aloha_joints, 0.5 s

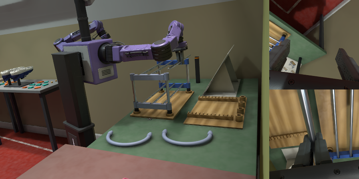R joints 84 81 111 111 -41 -133 57, 444 -406 276, 2 -7 -100, -35 93 -8, 11. L joints 151 81 58 126 -38 -103 43, 424 276 371, 32 -22 -92, 56 83 0, 94. Torso joints 831. Base. Camera -713 -1305 543, 62 74 -27, 74 -67 -12
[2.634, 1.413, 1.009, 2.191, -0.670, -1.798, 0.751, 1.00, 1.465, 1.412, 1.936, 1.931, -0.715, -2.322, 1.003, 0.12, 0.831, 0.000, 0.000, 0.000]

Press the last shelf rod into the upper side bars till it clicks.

[2.636, 1.414, 1.009, 2.193, -0.670, -1.797, 0.752, 1.00, 1.457, 1.301, 1.916, 2.008, -0.694, -2.256, 1.155, 0.00, 0.831, 0.000, 0.000, 0.000]
